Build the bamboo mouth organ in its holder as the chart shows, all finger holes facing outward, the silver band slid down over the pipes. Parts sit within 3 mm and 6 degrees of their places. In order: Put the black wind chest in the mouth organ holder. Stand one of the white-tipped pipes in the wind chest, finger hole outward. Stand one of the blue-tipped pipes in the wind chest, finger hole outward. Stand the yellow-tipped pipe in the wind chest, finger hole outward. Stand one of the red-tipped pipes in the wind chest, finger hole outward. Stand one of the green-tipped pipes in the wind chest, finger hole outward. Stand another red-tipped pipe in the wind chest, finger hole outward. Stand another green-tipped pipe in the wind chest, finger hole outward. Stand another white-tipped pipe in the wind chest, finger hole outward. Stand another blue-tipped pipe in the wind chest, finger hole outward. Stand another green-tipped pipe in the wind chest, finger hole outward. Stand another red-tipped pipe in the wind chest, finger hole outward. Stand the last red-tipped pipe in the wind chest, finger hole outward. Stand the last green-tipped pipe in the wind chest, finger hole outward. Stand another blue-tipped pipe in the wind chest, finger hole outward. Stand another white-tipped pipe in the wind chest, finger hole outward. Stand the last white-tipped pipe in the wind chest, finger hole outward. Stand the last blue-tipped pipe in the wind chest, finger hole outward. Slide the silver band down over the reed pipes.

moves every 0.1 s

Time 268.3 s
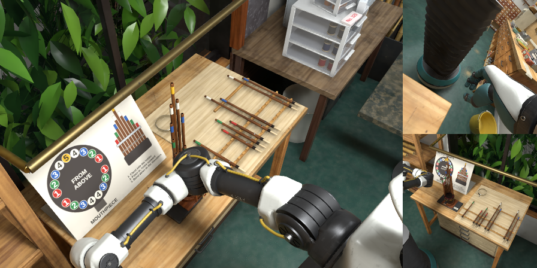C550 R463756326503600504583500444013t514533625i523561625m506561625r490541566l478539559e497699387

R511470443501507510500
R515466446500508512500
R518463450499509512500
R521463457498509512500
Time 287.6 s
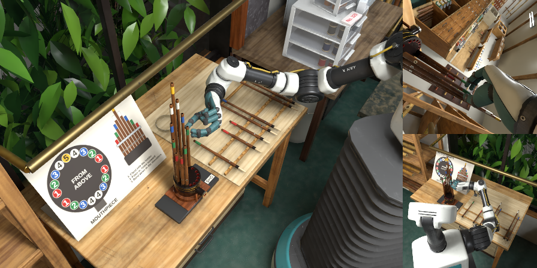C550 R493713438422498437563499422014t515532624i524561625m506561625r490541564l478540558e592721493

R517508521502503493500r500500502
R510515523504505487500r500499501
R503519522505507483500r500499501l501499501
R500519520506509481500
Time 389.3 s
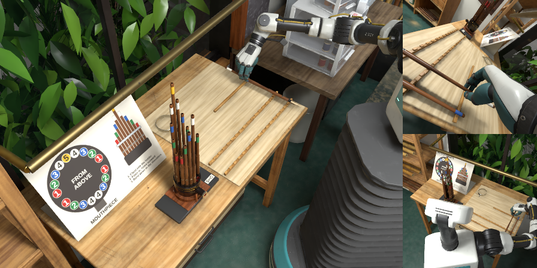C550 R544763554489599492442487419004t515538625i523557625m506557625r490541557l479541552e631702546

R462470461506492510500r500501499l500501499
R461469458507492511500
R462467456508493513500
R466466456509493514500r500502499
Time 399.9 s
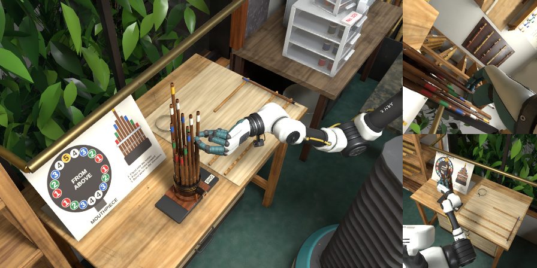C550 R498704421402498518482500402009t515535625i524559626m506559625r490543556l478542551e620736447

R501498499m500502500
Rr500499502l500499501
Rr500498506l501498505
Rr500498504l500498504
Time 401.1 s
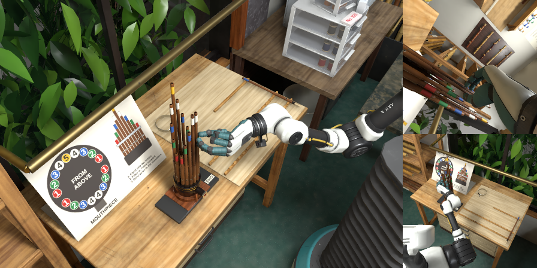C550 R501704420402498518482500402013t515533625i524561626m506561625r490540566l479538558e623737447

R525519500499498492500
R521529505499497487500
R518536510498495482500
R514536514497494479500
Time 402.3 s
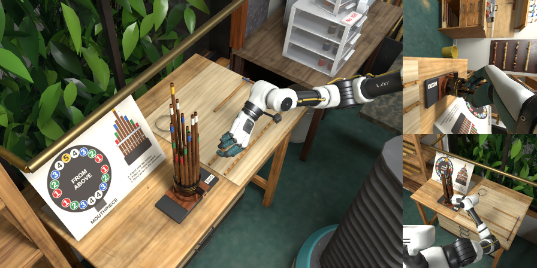C550 R516741441428569498500496400013t515533625i524561626m506561626r490540566l479539559e622723488

R512515533495499478500
R516514535495499478500
R519514536494499478500
R522513539493499478500
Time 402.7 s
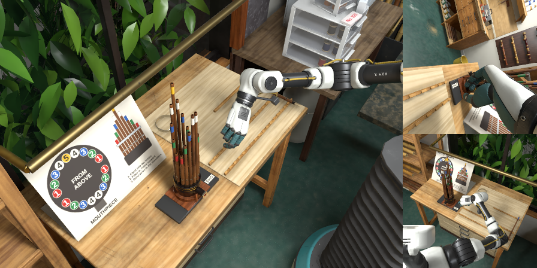C550 R523750457457590490499488401013t515533625i524561626m506561626r490540566l479539559e619712498

R526513540493499478500
R529514540493500479500
R530515537494501480500
R526515531495501484500
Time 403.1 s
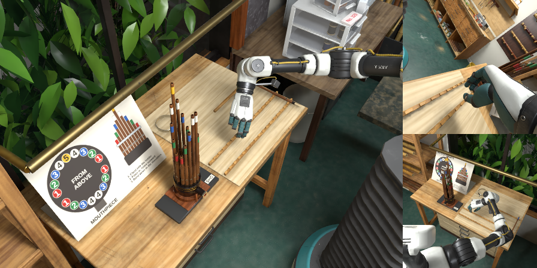C550 R534756472483597481495480402013t515533625i524561626m506561626r490540566l479539559e619705504

R520513521497501489500
R513509511499501493500
R506503504
hold
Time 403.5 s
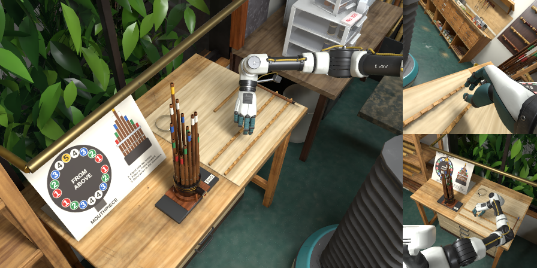C550 R541761480497597477490477403013t515533625i524561626m506561626r490540566l479539559e619704504

hold
hold
hold
B500500499
B504498493
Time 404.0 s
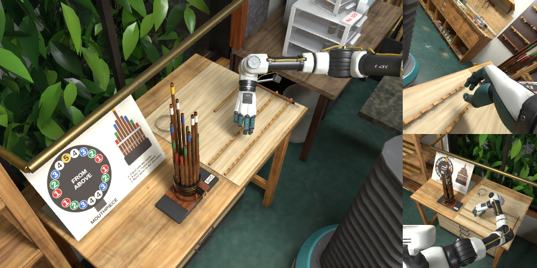C550 R541761480497597477490477403013t515533625i524561626m506561626r490540566l479539559e619704504

B512493480
B521487466
B528482453
B534478442
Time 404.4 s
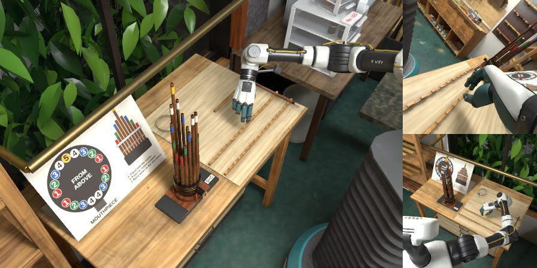C550 R540761498494597478479477405013t515533625i524561626m506561626r490540566l479539559e619705510

B538475434
B541473429
B542472426
B542471426
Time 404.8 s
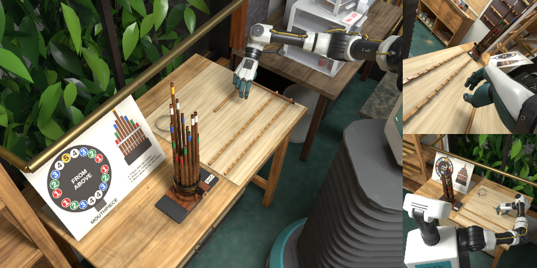C550 R543761527490597479462477410013t515533625i524561626m506561626r490540566l479539559e624704526

B541473430
B537476437
B531480446
B525484456
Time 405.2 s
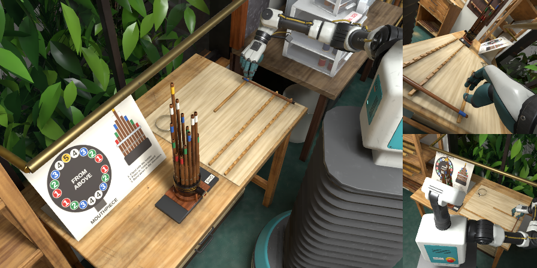C550 R550762556487597481445477419013t515533625i524561626m506561626r490540566l479539559e630704539

B518489470
R502497497 B509494485
hold
hold
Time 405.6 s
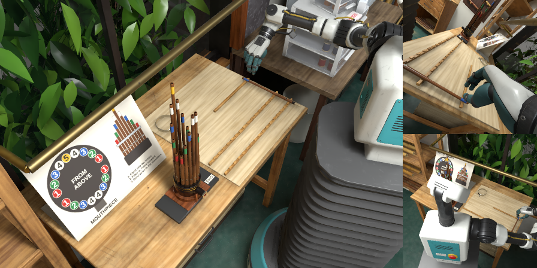C550 R554761563485597482441477423013t515533625i524561626m506561626r490540566l479539559e634704543

hold
hold
hold
hold
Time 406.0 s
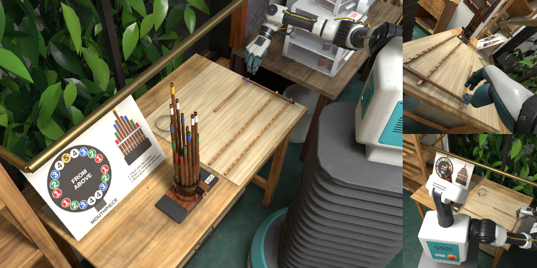C550 R554761563485597482441477423013t515533625i524561626m506561626r490540566l479539559e633704543

hold
hold
hold
R500502501
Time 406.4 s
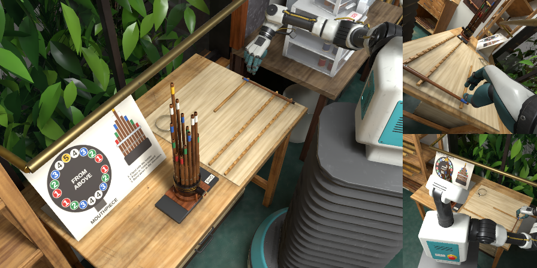C550 R554762563485597482441477423013t515533625i524561626m506561626r490540566l479539559e633704543

R500506503500500499500
R499508501
R499508499
R500505498
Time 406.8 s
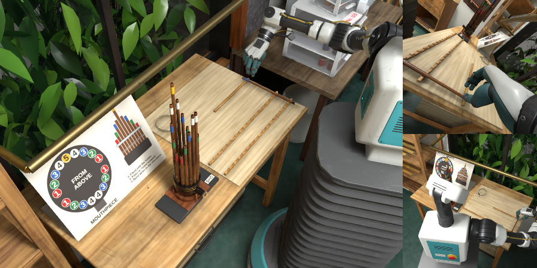C550 R554765564486597482441477423013t515533625i524561626m506561626r490540566l479539559e629707541

R501502498
hold
hold
hold
R499505497
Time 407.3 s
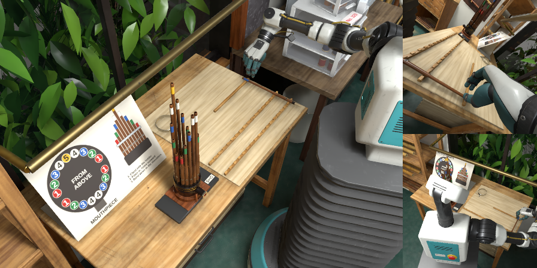C550 R554766564486597482441478423013t515533625i524561626m506561626r490540566l479539559e629707541

R498512496
R497516496
R498516497
R499514497
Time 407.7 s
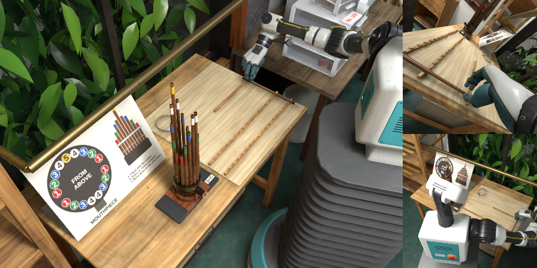C550 R553773563486597482441477423013t515533625i524561626m506561626r490540566l479539559e625710538

R499511497
R500506498
R500502498
R501500499
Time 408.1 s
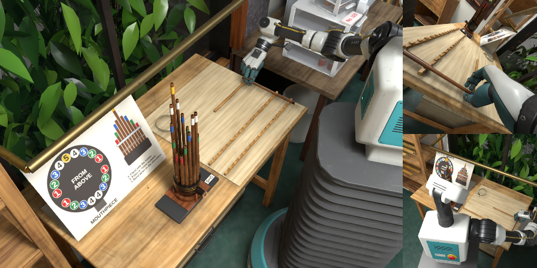C550 R553777563486597482441477423013t515533625i524561626m506561626r490540566l479539559e623712537

hold
hold
hold
R501497499
hold
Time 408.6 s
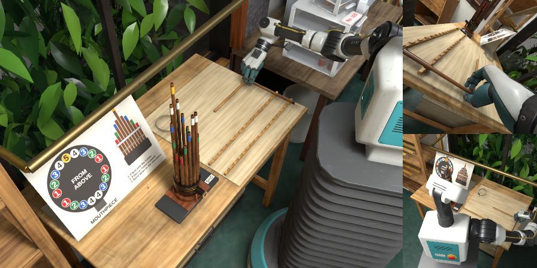C550 R553777563486597482441478423013t515533625i524561626m506561626r490540566l479539559e623712537

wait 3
Rt500506500i500494500m501495500
hold
Rt500506500i500493500m500494500
Rt500502499i500497499m500498499
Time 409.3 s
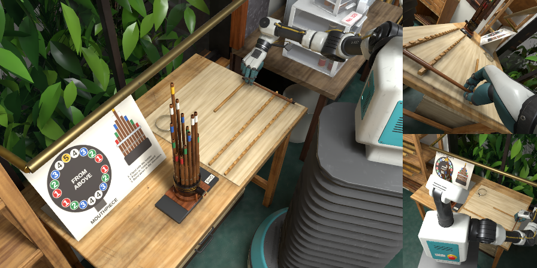C550 R553777563486597482441478423007t515536625i524557626m507557626r490540566l479539559e623712537

Rt501507497i499496498m499497498r500501499
Rt502513495i499494497m499495497r500500497l500500498
Rt502516494i498493497m499494497l501500497
Rt502515495r500500497
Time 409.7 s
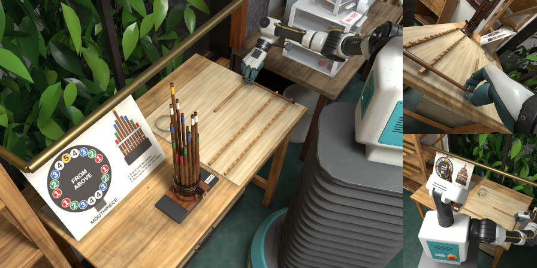C550 R553777563486597482441478423005t515537624i524556625m506556625r490540564l478539558e623712537

Rr500500497l501501497
Rr500500497
Rr500500497l500500498
Rr500500497l500500498
hold
R500491499t501514495r499501498l500501498
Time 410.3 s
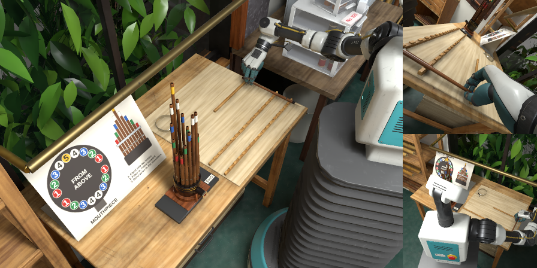C550 R553777563486597482441478423004t515537624i523556625m506556625r491540559l479540553e623712537

R500480499
R499472497500500501500
R494470493500499503500r500501498l500501499
R484471486500497506500
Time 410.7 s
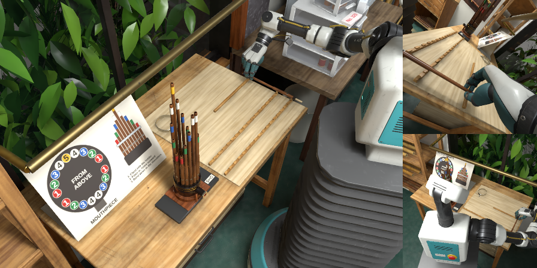C550 R551767562485597482442477422004t514537624i523556625m506556625r490541557l478541552e628709540

R472472477500496510500
R462472470500494513500r500502499
R457471465500493516500
R457469463500493517500
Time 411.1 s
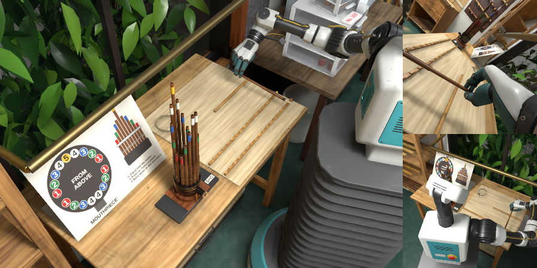C550 R536756551469593481453467418004t514537624i523556625m506556625r490543556l478542551e625710538

R461468462501494518500
R465465461502494519500
R469462459504494521500
R474461460506495521500
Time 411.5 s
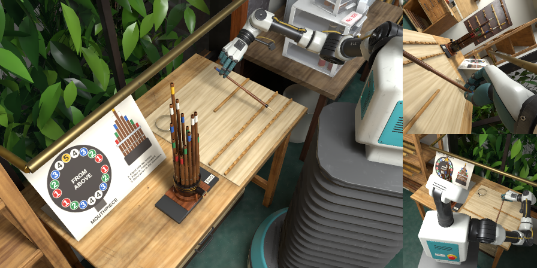C550 R519741534447582480471460413004t514537624i523556625m506556625r490543556l478542551e622714535

R479462465507496520500
R483462470508496521500
R486463474510496521500
R489465476510496520500
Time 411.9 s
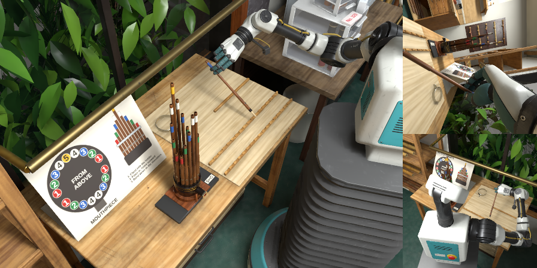C550 R511725522425565485488465407004t514537624i523556625m506556625r490543556l478542551e622716534

R491466477510497520500
R493467478510498520500
R495467478511498520500
R496467478511498520500
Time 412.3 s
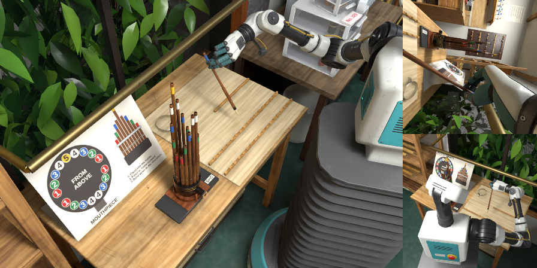C550 R507711513410543491500478402004t514537624i523556625m506556625r490543556l478542551e623717533

R496468478510498520500
R497468479509498520500
R497469481509498519500
R498473484508499516500
